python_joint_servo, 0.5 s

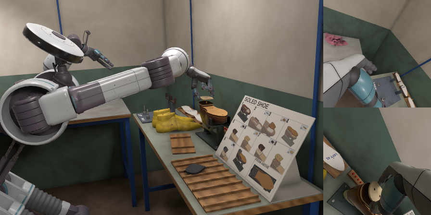R joints 138 -6 -93 65 58 -98 52, 854 202 216, 3 -49 -87, 100 8 -1, 34, tips 22 21 153, 21 96 155, 9 56 78. L joints -30 55 118 127 86 -92 106, 358 664 395, 77 -28 -58, -11 -94 31, 119, tips 21 14 152, 30 -130 154, 6 -130 154. Torso joints 295. Base. Camera 383 -1265 531, 15 96 -23, 98 -17 -6
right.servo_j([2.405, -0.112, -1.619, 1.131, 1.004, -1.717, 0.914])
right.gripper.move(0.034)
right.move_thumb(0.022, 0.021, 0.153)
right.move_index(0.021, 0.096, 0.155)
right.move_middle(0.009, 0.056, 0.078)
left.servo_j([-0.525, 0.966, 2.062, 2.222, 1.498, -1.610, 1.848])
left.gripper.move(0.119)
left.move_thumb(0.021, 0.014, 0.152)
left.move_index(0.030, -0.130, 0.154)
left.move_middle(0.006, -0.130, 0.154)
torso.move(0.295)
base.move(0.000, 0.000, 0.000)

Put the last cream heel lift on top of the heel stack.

right.servo_j([2.392, -0.106, -1.622, 1.153, 0.994, -1.714, 0.927])
right.gripper.move(0.019)
right.move_thumb(0.022, 0.033, 0.152)
right.move_index(0.023, 0.084, 0.154)
